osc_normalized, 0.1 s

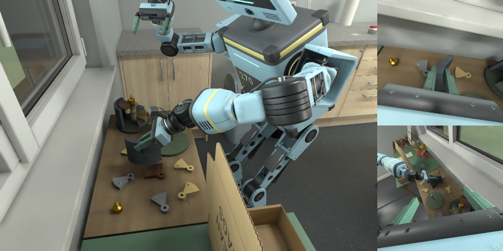R 488 -208 408, 46 67 -58, 82 -57 0, 110. L 642 103 118, 76 -30 -58, -37 -93 -1, 19. Base. Camera 752 765 639, -34 -76 -56, -91 41 0

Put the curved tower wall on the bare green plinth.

[0.000, 0.000, 0.000, 0.000, 0.000, 0.000, -1.00, -0.016, -0.045, 0.002, 0.000, -0.001, -0.116, 1.00, 0.000, 0.000, 0.000]
